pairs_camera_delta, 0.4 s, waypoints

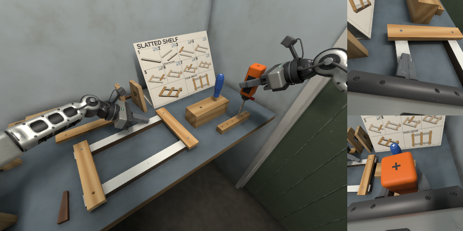R 262 -119 518, -55 2 83, 73 -46 50, 42. L -116 20 600, 78 24 57, 31 64 -70, 0. Base. Camera 457, 0 -74 -68

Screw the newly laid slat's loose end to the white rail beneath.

R: position x=+1 y=+7 z=+6 grip=-40 | L: position x=+0 y=+4 z=+2 rotation rx=-0.5 ry=-0.3 rz=+0.4 | base forward=+0 left=+0 turn_left=+0.0
